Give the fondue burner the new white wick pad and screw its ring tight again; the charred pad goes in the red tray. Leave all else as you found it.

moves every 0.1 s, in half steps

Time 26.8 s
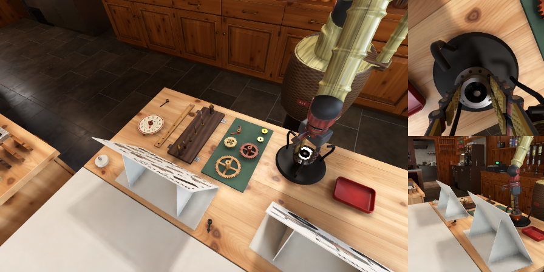C551 R585680364510599508449498586050e604523411

R502498502500500500460
R500498502500500500490
R500498502500500500490
R500494502500500500490
R500478502497500504500
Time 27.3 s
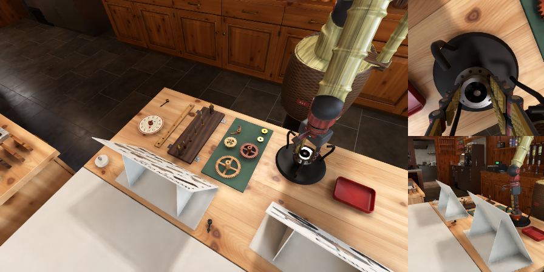C551 R585679364509599508449498586049e604523411

R500458502493500507500
R498428502492502511500
R492408501492504511500
R472404489492504509500
R449416477495504507500
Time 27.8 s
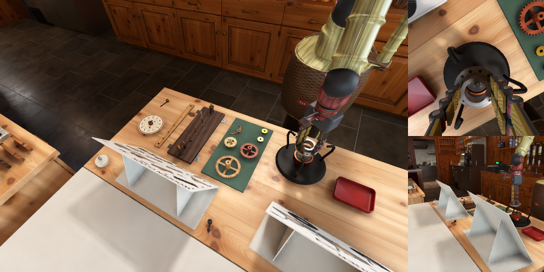C551 R582660363501600500451500587049e611511422

R422440461497506504500
R405462452500506502500
R397490451500508500500
R399508451500508502500
R410530457500506502500
